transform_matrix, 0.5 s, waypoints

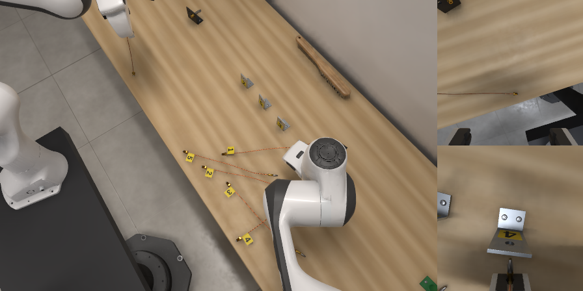R 714 -190 43, 13 3 -99, 23 -97 0, 5. L 533 468 211, 7 -6 -100, -33 -94 3, 80. Camera 402 -320 954, 16 37 -91, 83 -55 -8
right matrix: 0.965 0.227 0.134 0.714 0.225 -0.974 0.031 -0.190 0.137 0.001 -0.991 0.043; gripper: 0.005
left matrix: 0.943 -0.327 0.066 0.533 -0.324 -0.944 -0.056 0.468 0.080 0.032 -0.996 0.211; gripper: 0.080

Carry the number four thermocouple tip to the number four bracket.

right matrix: 0.965 0.227 0.135 0.727 0.225 -0.974 0.030 -0.187 0.138 0.001 -0.990 0.045; gripper: 0.000
left matrix: 0.943 -0.327 0.066 0.533 -0.324 -0.945 -0.056 0.468 0.081 0.032 -0.996 0.211
